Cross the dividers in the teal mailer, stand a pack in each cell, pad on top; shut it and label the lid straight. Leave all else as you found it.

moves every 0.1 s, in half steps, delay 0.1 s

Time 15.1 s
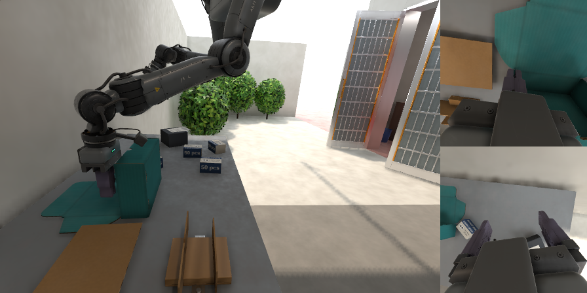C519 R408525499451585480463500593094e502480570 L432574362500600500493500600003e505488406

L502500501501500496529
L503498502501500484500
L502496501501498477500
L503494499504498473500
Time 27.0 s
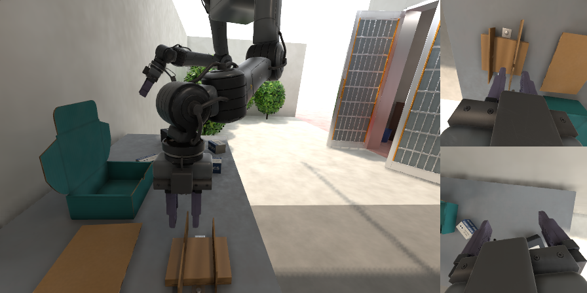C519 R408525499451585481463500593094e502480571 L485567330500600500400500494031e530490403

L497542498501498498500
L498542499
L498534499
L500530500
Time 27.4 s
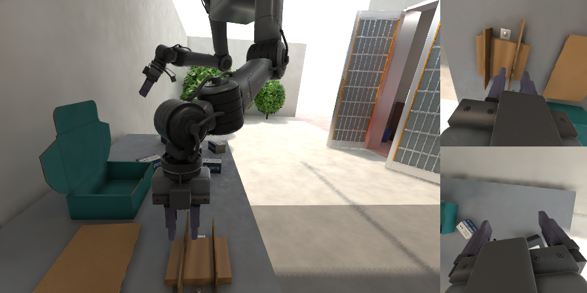C519 R408525499451585480463500593094e502480571 L485576329501600500400501493031e530490399

L500530500
L500530500
L500526500
L500516500
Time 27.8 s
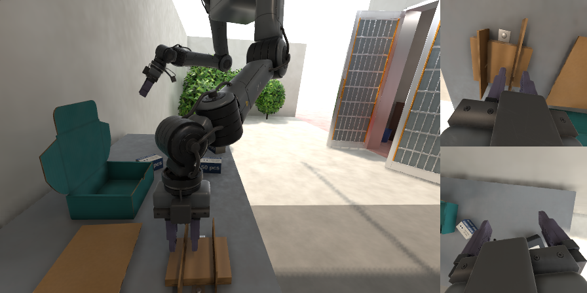C519 R408525499451585480463500593094e502480571 L485581329501600500400501493031e530489397

hold
hold
L500500500500500500469
hold
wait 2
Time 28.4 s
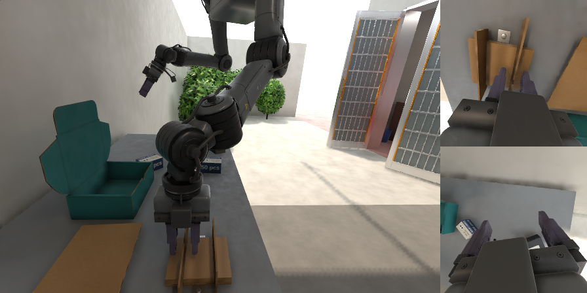C519 R408525499451585481463500593094e502480571 L485583330501600500400501493031e530489396

hold
hold
hold
hold
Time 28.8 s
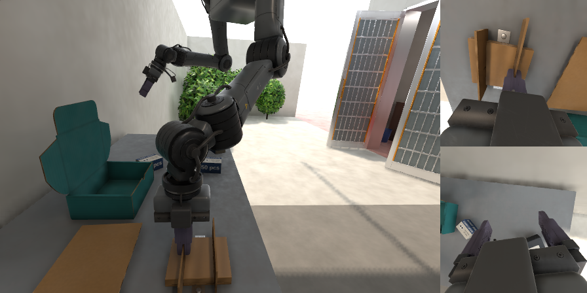C519 R408525499451585481463500593094e502480571 L485583329501600500400501493002e530489396

L498478499
L497456501
L493440503
L485430504
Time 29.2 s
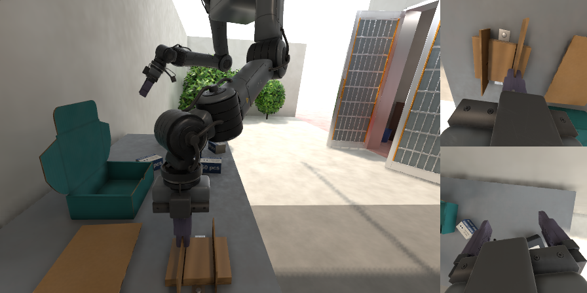C519 R408525499451585480463500593094e502480571 L484576330501600500400500493002e530489398

L460430509
L429440515
L405462522500502500500
L397484527
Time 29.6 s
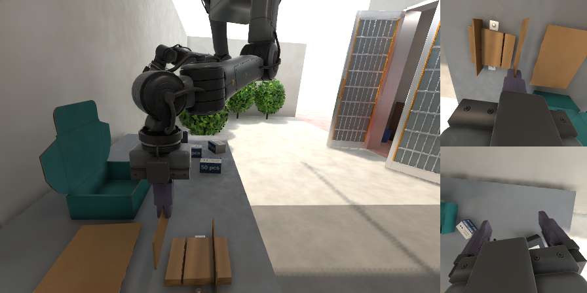C519 R408525499451585481463500593094e502480571 L473562332500600500400500493002e526490402

L398498532
L401500542
L406500557
L413500567
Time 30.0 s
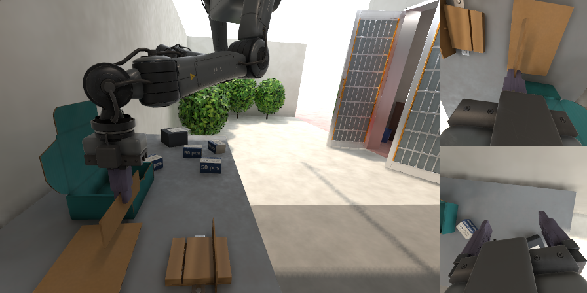C519 R408525499451585481463500593094e502480571 L451561340501600500400501494002e517489399

L424500576
L432498585502502501500
L446498594
L456500600
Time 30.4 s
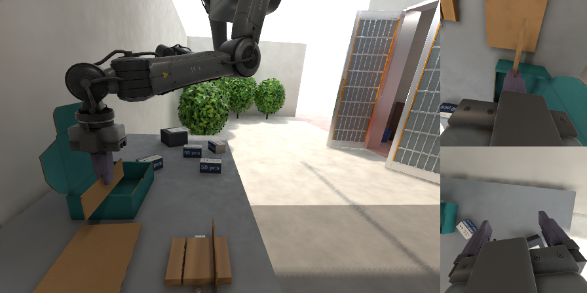C519 R408525499451585481463500593094e502480571 L434561358500600500400500495002e511489401

L466500603
L473500603
L477500593
L481498577
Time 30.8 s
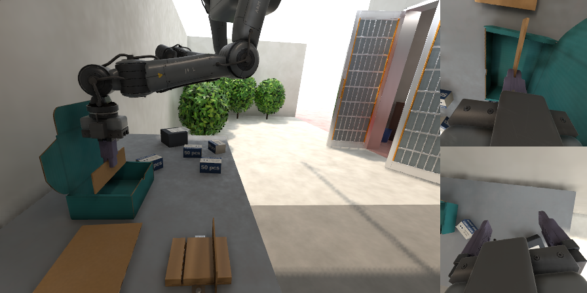C519 R408525500451585481463500593094e502480571 L427561382500600500400500495002e512490409

L490498544
L497500515
hold
hold
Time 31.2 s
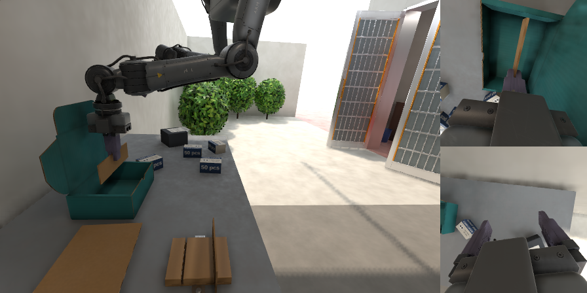C519 R408525499451585481463500593094e502480571 L425561388500600500400500495002e512490410

L498524496
L498546492e490498483
L500556493e489498480
L499556497e486496488
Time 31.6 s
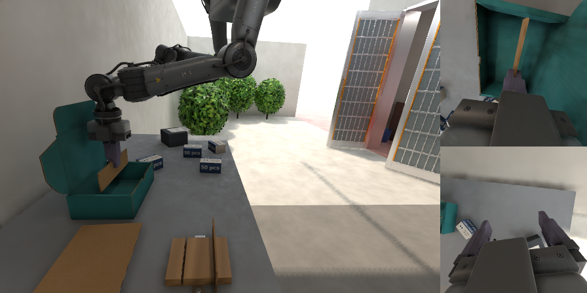C519 R408525500451585481463500593094e502480571 L425568387500600500400500495002e510489409

L499554502499500502500e483494493
L500550500
L501538498
L501524498
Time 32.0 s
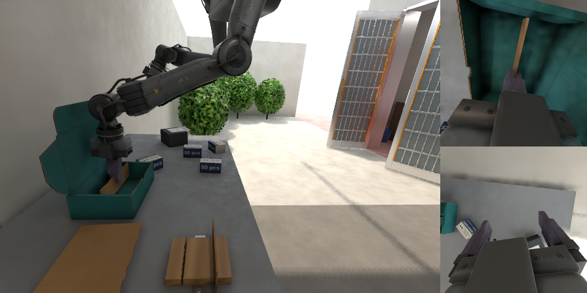C519 R408525500451585481463500593094e502480571 L425579387500600500400500495002e506488406

L499516502
L499516502
L500510500
hold
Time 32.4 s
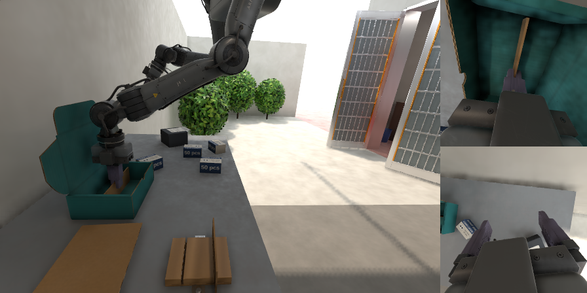C519 R408525499451585481463500593094e502480571 L425583387500600500400500495002e504488406

hold
L500500500500500500524
hold
hold
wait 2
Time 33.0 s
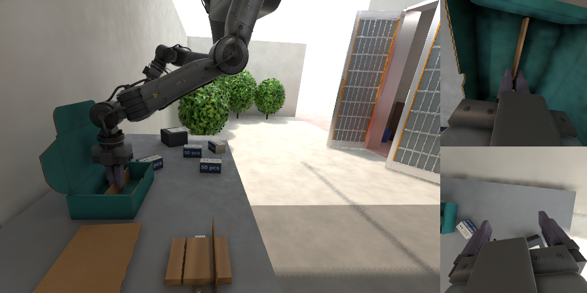C519 R408525499451585481463500593094e502480571 L425583387500600500400500495018e504488406

hold
L500496500
L500476500
L500452500
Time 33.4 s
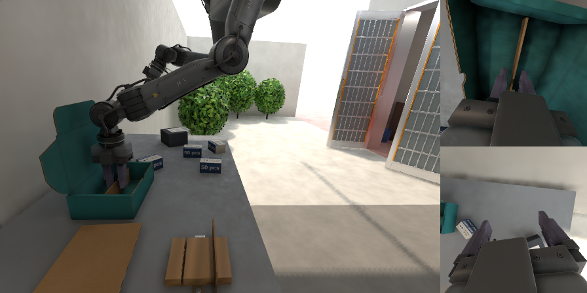C519 R408525499451585481463500593094e502480571 L425582387500600500400500495026e504488406

L503440499
L509440494498500499500
L537454474494500498500
L569472453487500498500
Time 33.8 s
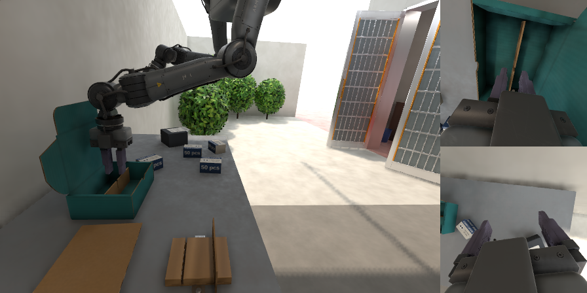C519 R408525500451585480463500593094e502480571 L427569386500600499400500495026e510489408

L587488440485500497500
L589496440485500497503
L587498441486500500500
L587498441486500500500
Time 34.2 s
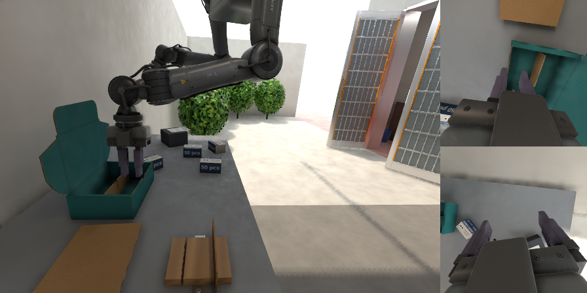C519 R408525499451585480463500593094e502480570 L447567372501599486400500495026e532490403

L587498440486498500500
L588498439484498499504
L587498440485500497500e576478467
L587498440487500498500e573474468
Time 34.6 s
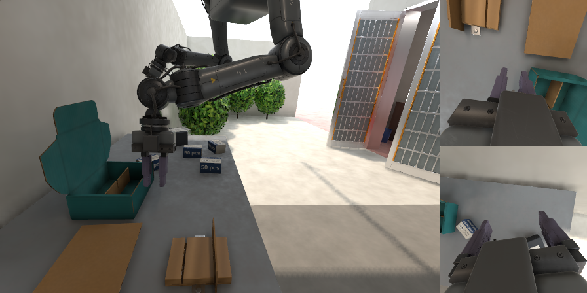C519 R408525500451585480463500593094e502480570 L464566360502597477400500494028e545488399

L587498440486500500500e571470474
L588498442486500500500
L587498440486500500500
L585498439484500499500
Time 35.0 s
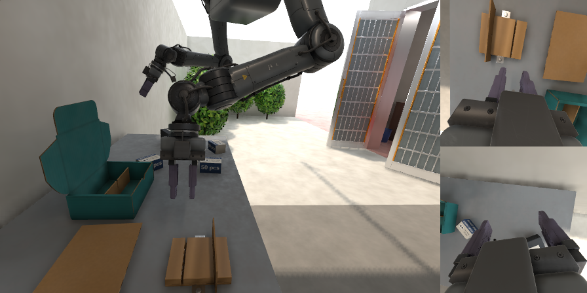C519 R408525500451585480463500593094e502480570 L486566346502594465400500494030e564479392

L578498446487498498503
L564498456489498498500
L536500476
L513500492497500501500e510490490
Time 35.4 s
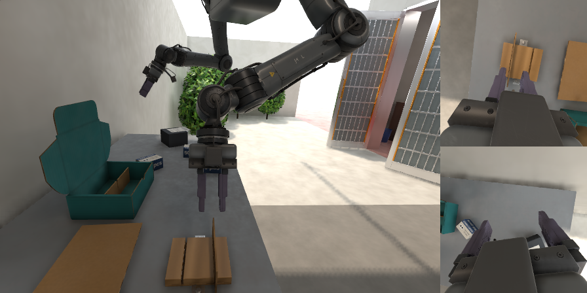C519 R408525499451585480463500593094e502480570 L499565337503591458400501494030e571474390

L500500500499500502503
hold
hold
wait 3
L500522500
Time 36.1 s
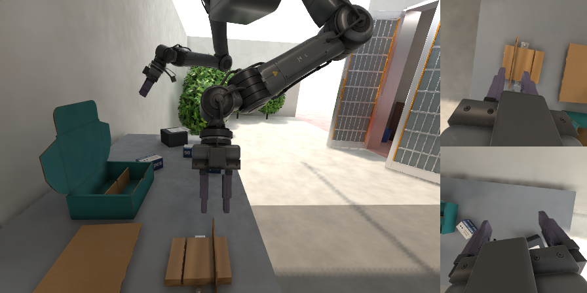C519 R408525499451585481463500593094e502480570 L499565336503590458400500494033e572473388

L500542500
L499542502
L499536502
L500532500
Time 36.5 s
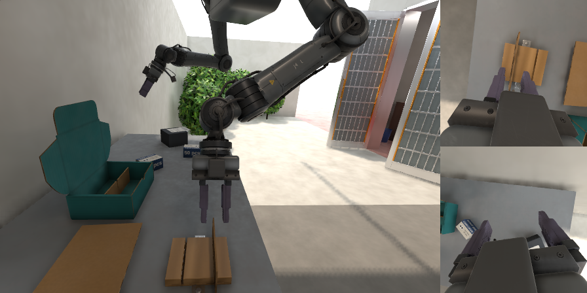C519 R408525500451585481463500593094e502480570 L499572336503590458400500493033e570475388

L500530500
L499530502
L500528500
L502516501
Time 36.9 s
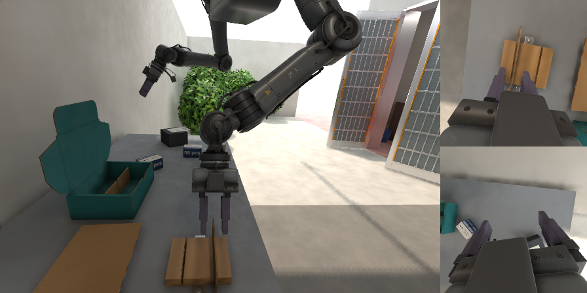C519 R408525499451585481463500593094e502480571 L499579336503590457400500494033e566477388

L500504500
hold
L500500500501500498467
hold
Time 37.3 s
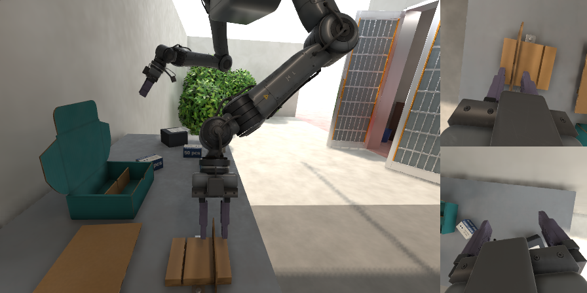C519 R408525499451585481463500593094e502480570 L499581337503591458400501494033e565478388

hold
hold
hold
hold
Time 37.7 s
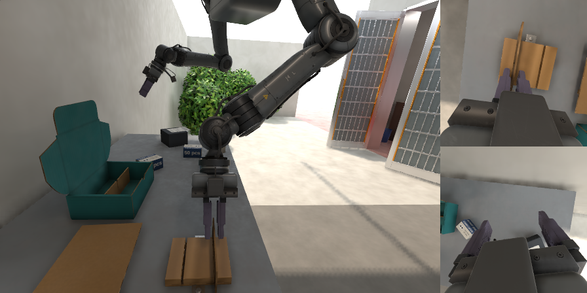C519 R408525499451585481463500593094e502480570 L499581337503591458400501494003e565478388

hold
hold
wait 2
L500480500
L500460500e522486496
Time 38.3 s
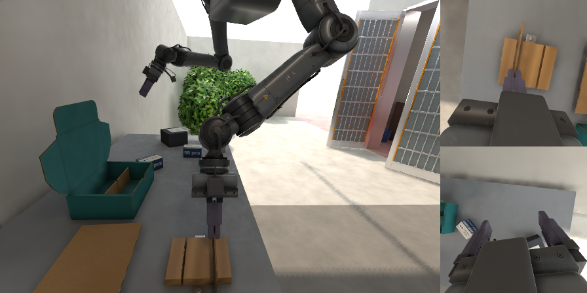C519 R408525499451585481463500593094e502480570 L499581337503591458400501494002e565478388

L497446501500506500500e529480493
L491440503500512500500e532478495
L474436516500524500500e530476489
L455438530500536500500e522476479
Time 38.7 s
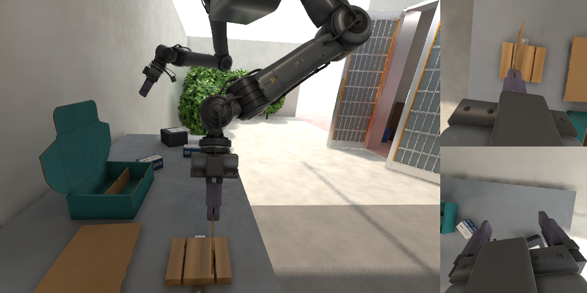C519 R408525500451585480463500593094e502480570 L496566338499591458400501504002e572472386

L436456544500546500500e507480468
L425476553500554500500e491486460
L417490557502556501500e477494460
L415498561502554501500
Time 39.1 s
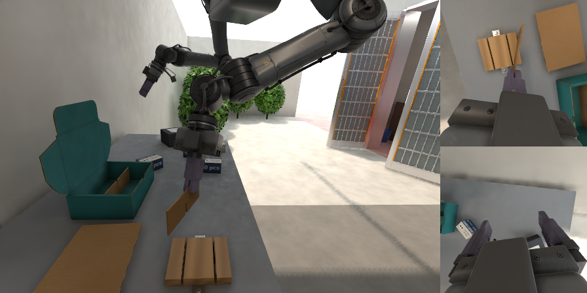C519 R408525500451585481463500593094e502480570 L483560348486591460407501536002e572469380

L413500564500554500500
L413500564500552500500
L414498562502552501500
L416498563502552501500
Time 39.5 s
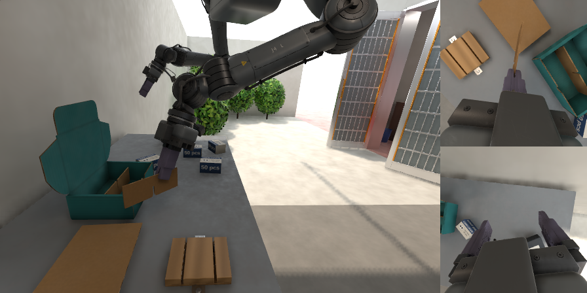C519 R408525500451585481463500593094e502480571 L464560361471591469429501570002e563471374

L417500565502554501500
L416500566500554500500
L416498566500552500500
L420498564500552500500e431518494
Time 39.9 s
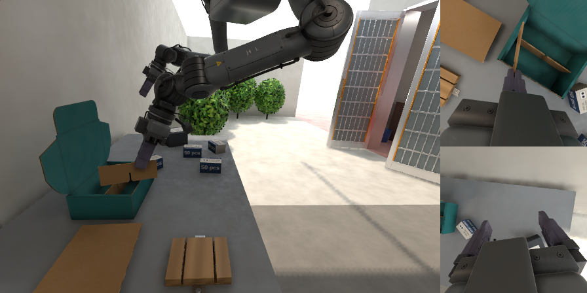C519 R408525499451585481463500593094e502480571 L446560376461591483462501593002e552475372

L429498558501546498500e435514496
L441498547503538499500
L466500528502522501500
hold
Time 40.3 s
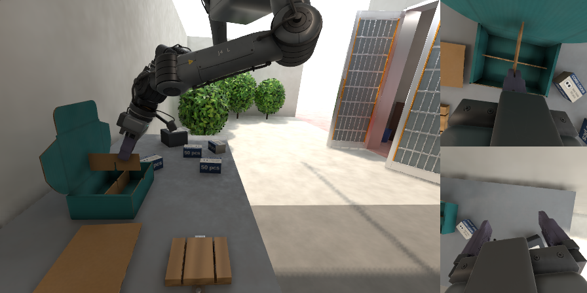C519 R408525500451585481463500593094e502480571 L431559388458591497494500600002e536479372

hold
L501500498500500500500
L498502499
L499520497
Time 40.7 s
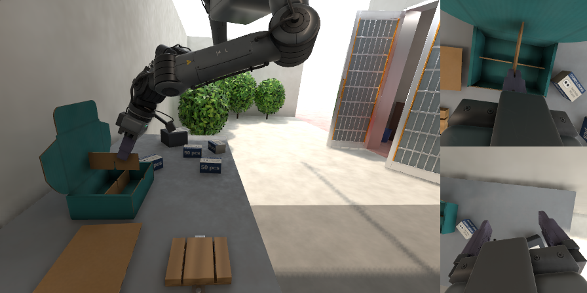C519 R408525499451585481463500593094e502480571 L431559387458591498495500600002e536479372

L499536497
L500538500
L500532500
L500524500
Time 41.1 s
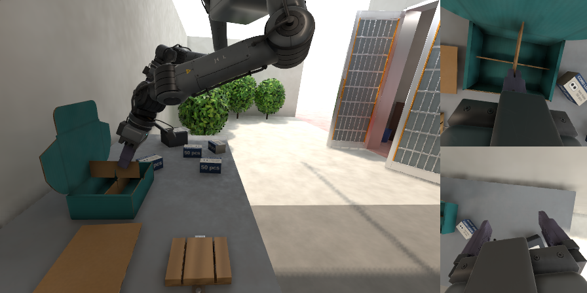C519 R408525499451585481463500593094e502480571 L431567387458591498495500600002e535480373

L500520500
L500520500
L500522500
L500528500
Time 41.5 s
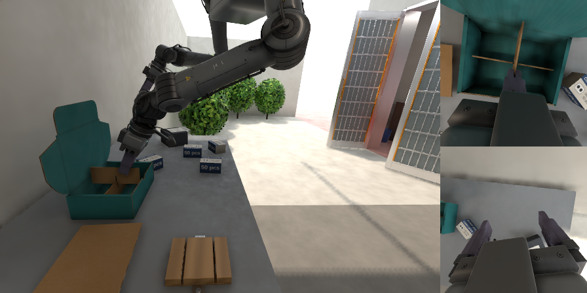C519 R408525499451585481463500593094e502480571 L431571387458591497495500600002e533481374

L500532500
L502532501
L500530500
L500524500
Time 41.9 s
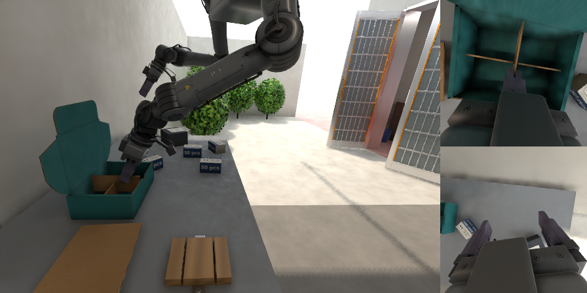C519 R408525499451585481463500593094e502480571 L431578387458591497495500600002e531482377

L500518500
L500510500
L500504500
hold
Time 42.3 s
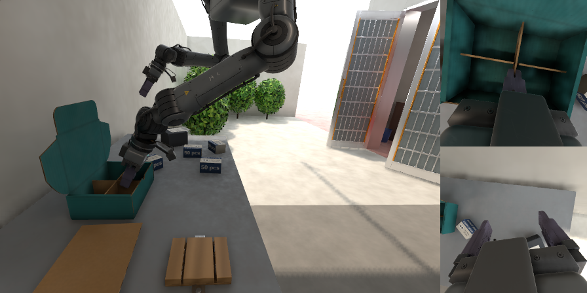C519 R408525499451585481463500593094e502480571 L431581387458591497495500600002e529483378

hold
hold
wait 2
L502500501500500500524
hold
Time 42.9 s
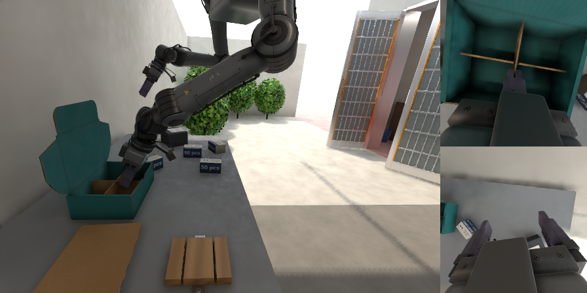C519 R408525499451585481463500593094e502480571 L431581387458591497495500600002e529483378

hold
hold
hold
hold
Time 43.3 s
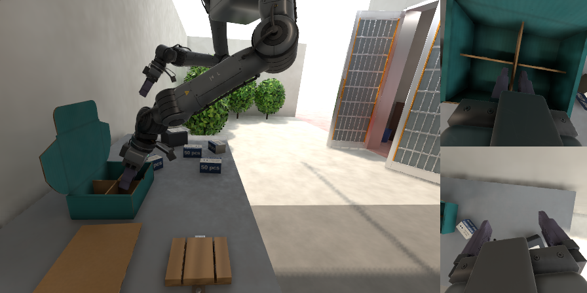C519 R408525499451585481463500593094e502480571 L431581387458591497495500600026e529483378

L498488499
L498466499
L500448500
L502440501500502500500
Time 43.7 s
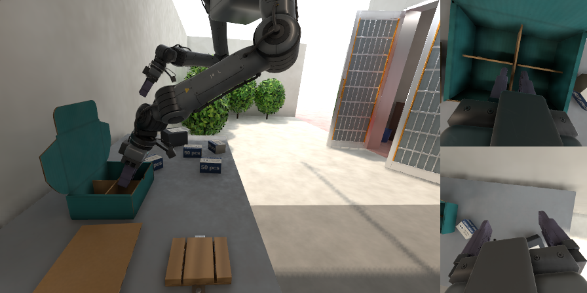C519 R408525499451585480463500593094e502480570 L431577387458591497495500600026e532482376

L501448523501510498512
L501468559499524494500
L501486588497534493528
L502496600499540494500e473506508
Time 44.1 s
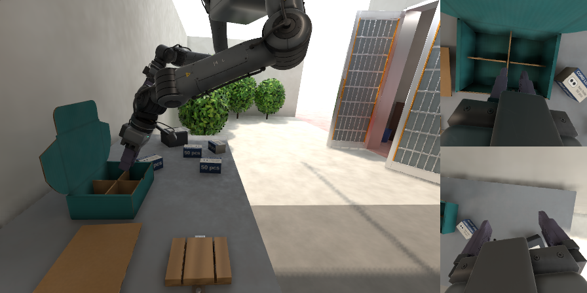C519 R408525499451585480463500593094e502480570 L432568393459591501504501600026e533481375

L505502603500540493532
L504504600497540493500
L505506603497540493518
L505506603497538493500
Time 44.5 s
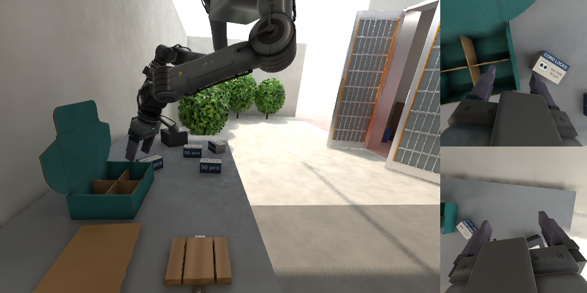C519 R408525499451585481463500593094e502480571 L432568418467594512537502593076e525484379

L505504595499536494511
L504504583499532494500
L503504556499522494500
L500500524
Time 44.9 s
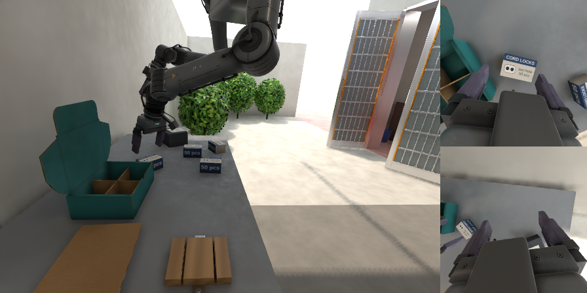C519 R408525500451585481463500593094e502480571 L433569437474595518559501581094e518486386

L502500504
hold
hold
L498522496
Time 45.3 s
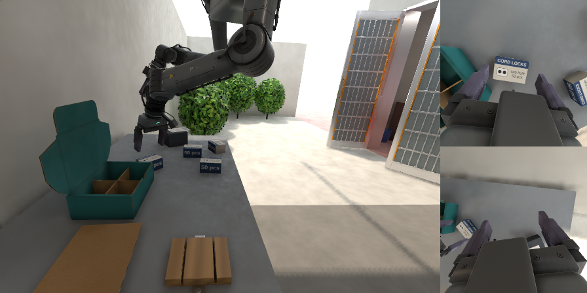C519 R408525499451585480463500593094e502480571 L434569439476595518561500580094e517486386

L498544492502498501500
L499546494
L499538497
L498532499
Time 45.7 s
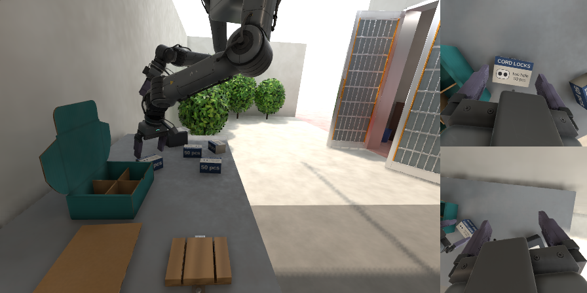C519 R408525499451585481463500593094e502480571 L433576438475595519560500580094e516486387

L501528498
L501518498
hold
hold
